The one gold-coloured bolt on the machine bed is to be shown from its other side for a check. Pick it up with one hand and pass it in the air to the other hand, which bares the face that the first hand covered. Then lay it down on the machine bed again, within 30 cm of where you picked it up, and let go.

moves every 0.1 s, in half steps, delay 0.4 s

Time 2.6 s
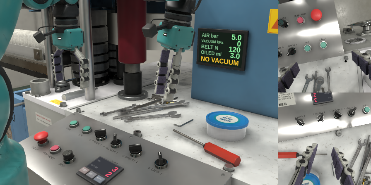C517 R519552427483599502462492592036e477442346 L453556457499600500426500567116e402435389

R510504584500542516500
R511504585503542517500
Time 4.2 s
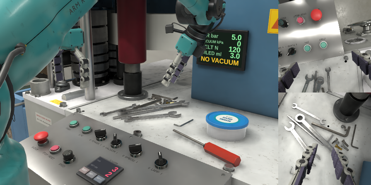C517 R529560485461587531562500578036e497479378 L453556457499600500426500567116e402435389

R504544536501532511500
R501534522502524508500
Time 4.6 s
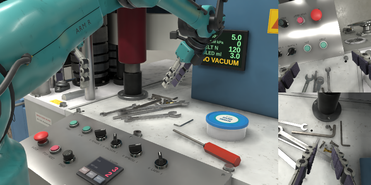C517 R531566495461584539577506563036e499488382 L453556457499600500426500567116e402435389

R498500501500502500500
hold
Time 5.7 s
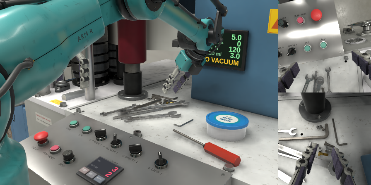C517 R532572499463581545585510552036e500494383 L453556457499600500426500567116e402435389

hold
hold
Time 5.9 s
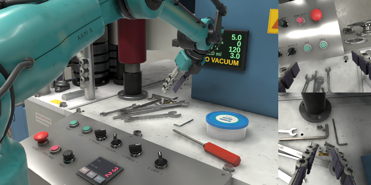C517 R532572499463581545585510552036e499493383 L453556457499600500426500567116e402435389

R497502499
R497510499500498500500
R497520499500496500500
R499528498500496500500
R499532498500496500500
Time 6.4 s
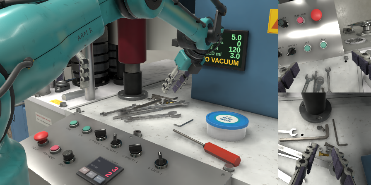C517 R532572499463581545585510552036e499493383 L453556457499600500426500567116e402435389

R497532499
R497528499
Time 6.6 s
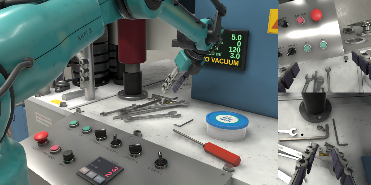C517 R532573499463581545585510552036e499493383 L453556457499600500426500567116e402435389

R497522499
R497514499
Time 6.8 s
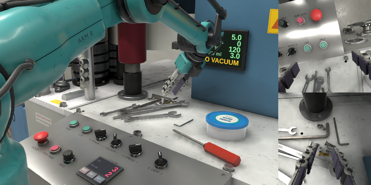C517 R532575499462581544584510554036e500496384 L453556457499600500426500567116e402435389

R497508499
R497504499
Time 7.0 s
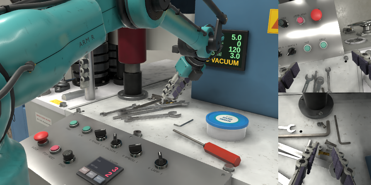C517 R532578499462581544583510554036e500498384 L453556457499600500426500567116e402435389

hold
hold
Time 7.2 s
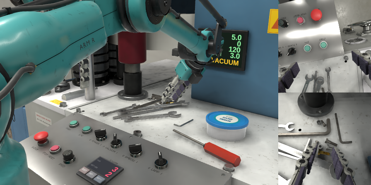C517 R532580499462581544583510555036e501499384 L453556457499600500426500567116e402435389

R497496499500500500487
hold
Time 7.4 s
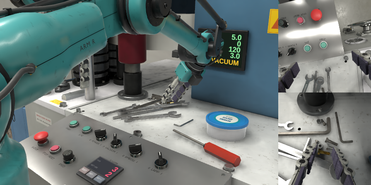C517 R532581499462581544583510555036e501500385 L453556457499600500426500567116e402435389

hold
hold
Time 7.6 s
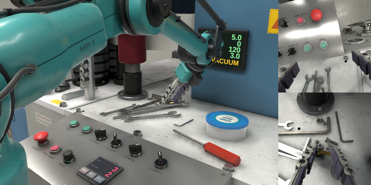C517 R532582499462581544583510554036e501500385 L453556457499600500426500567116e402435389

hold
hold
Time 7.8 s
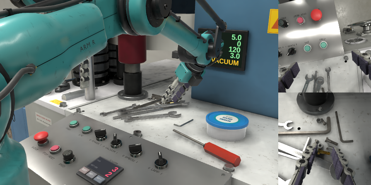C517 R532582499462581544583510555036e501500385 L453556457499600500426500567116e402435389

R497498499499500498492
hold
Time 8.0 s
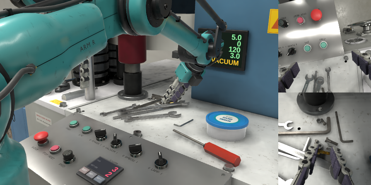C517 R532582499461581544583510555029e501500385 L453556457499600500426500567116e402435389

hold
hold
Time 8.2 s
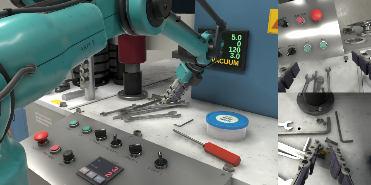C517 R532582499461581544583510554029e501500385 L453556457499600500426500567116e402435389

R497494499 L503494501498496497460
R497490499 L508490502495492491460
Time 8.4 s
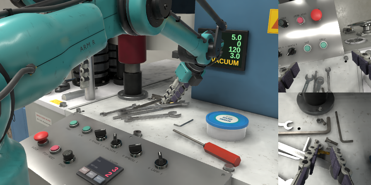C517 R532582499462582543583510554028e501500385 L453556457499600500426500567116e402435389

R495482498501500502500 L517482502493486483460
R495474498 L523476503490482478460
R494464494504502507500 L530472504487476473460
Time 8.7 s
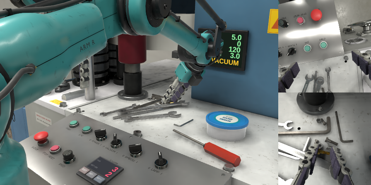C517 R532582499462582543583510554028e501500385 L453556457499600500426500567116e402435389

R493454488507504512500 L534470504483474470460
R492448482511508519500 L537470504481474470466
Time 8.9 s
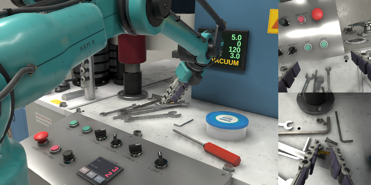C517 R532581499462582543583510554028e501500385 L454556457501600499425502566106e402435389

R489444476513510527500 L536468503481474470500
R488442470515510531500 L537468504479474471500
